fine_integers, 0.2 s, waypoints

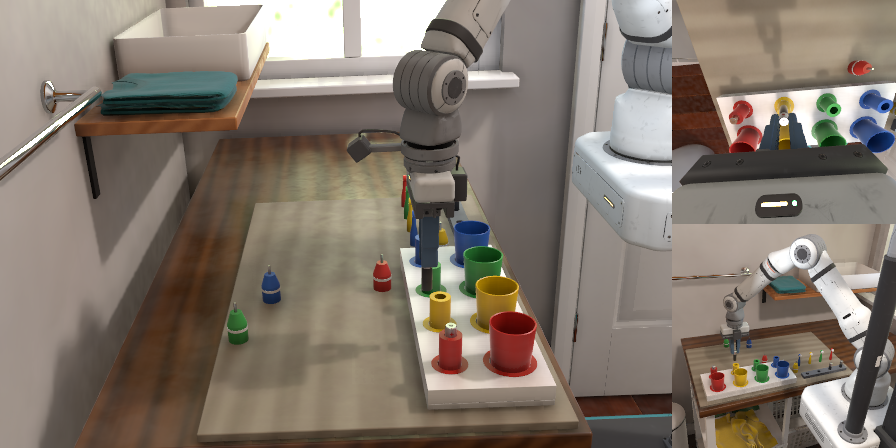R 492 352 145, 0 0 -100, -1 -100 0, 13. Base. Camera 606 1225 570, 0 -92 -40, -100 1 -4
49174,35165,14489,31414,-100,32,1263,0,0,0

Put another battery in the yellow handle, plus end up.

48742,35153,14463,31414,-102,48,0,4,-3,3
